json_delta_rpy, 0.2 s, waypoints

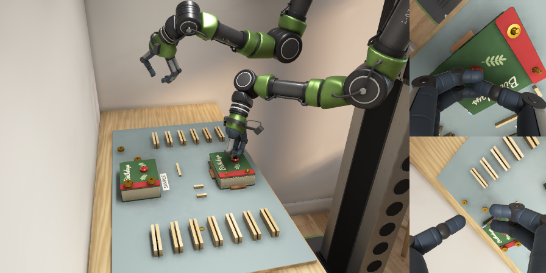R 620 -239 1100, 13 -17 -98, -79 58 -21, 30, tips 0 -24 129, 12 23 131, -12 23 131. L 407 -42 892, 0 0 -100, 69 72 0, 0, tips 0 2 126, 12 -2 128, -12 -2 129. Base. Camera 726 867 1484, -21 -85 -48, -97 23 1

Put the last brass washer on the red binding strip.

{"right": {"position": {"x": -1.3, "y": -0.1, "z": 0.4}, "rotation": {"roll": -0.1, "pitch": 0.0, "yaw": 0.0}, "thumb": {"thumb_x": 0.0, "thumb_y": -0.1, "thumb_z": -0.1}, "index": {"index_x": 0.0, "index_y": 0.1, "index_z": -0.1}, "middle": {"middle_x": 0.0, "middle_y": 0.1, "middle_z": -0.1}}, "left": {"position": {"x": 24.3, "y": 36.4, "z": 13.1}, "rotation": {"roll": -2.4, "pitch": 1.0, "yaw": 8.2}, "thumb": {"thumb_x": 0.0, "thumb_y": -2.0, "thumb_z": -2.0}, "index": {"index_x": 0.0, "index_y": 2.0, "index_z": -1.5}, "middle": {"middle_x": 0.0, "middle_y": 1.0, "middle_z": -1.5}}, "base": {"forward": 0.2, "left": 0.1, "turn_left": 0.0}}
